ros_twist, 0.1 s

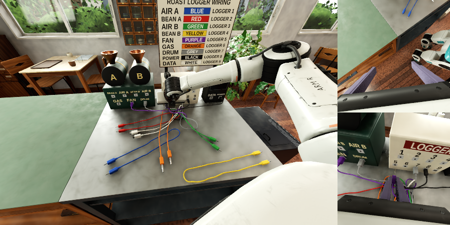R 621 -306 894, 57 -24 -79, -39 -92 0, 14. L 327 392 1021, 16 -20 -97, -77 -64 0, 128. Base. Head -29 40. Camera 144 -41 1303, 67 -37 -64, -49 -87 0

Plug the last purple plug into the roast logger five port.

right_twist: {linear: {x: 0.008, y: -0.005, z: -0.005}, angular: {x: 0.00, y: 0.00, z: 0.00}}
right_gripper: {position: 0.000}
left_twist: {linear: {x: 0.000, y: 0.000, z: 0.000}, angular: {x: 0.00, y: 0.00, z: 0.00}}
left_gripper: {position: 0.128}
cmd_vel: {linear: {x: 0.000, y: 0.000}, angular: {z: 0.00}}
head: {pan: 0.00, tilt: 0.00}
